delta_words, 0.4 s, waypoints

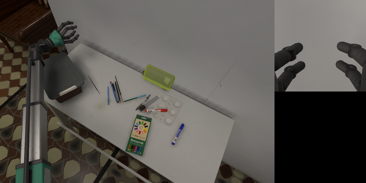R -342 764 892, 74 -4 67, -7 99 13, 55, tips 18 -36 146, 18 36 146, -18 36 147, -18 -36 147. Camera 1025, 4 85 52, 100 -5 0

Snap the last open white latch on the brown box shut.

R left 90 down 70 near 10 tipnear 7 cw 20 tipleft 15 close 1t500500500i500500500m500499499r500500500
